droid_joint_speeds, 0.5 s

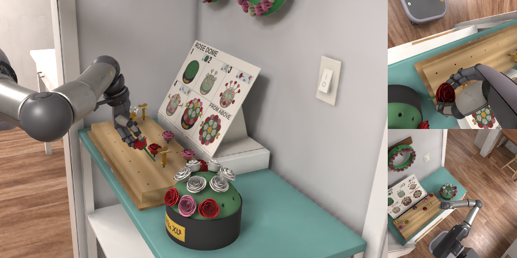R joints 116 79 72 138 -100 -81 -48, 388 -229 1021, 45 -58 -68, -1 76 -65, 35, tips 13 13 104, 20 61 105, 5 62 105, -9 36 47. Torso joints 800. Base. Camera 35 -1230 1503, 42 82 -39, 89 -45 3

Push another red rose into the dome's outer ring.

[-0.08, 0.14, -0.15, -0.12, -0.30, 0.09, -0.30, 0.75, 0.000, 0.000, 0.000, 0.000, 0.000, 0.000, 0.000, 0.000, 0.000, 0.000, 0.000, 0.000, 0.000, 0.000, 0.000, 0.000]
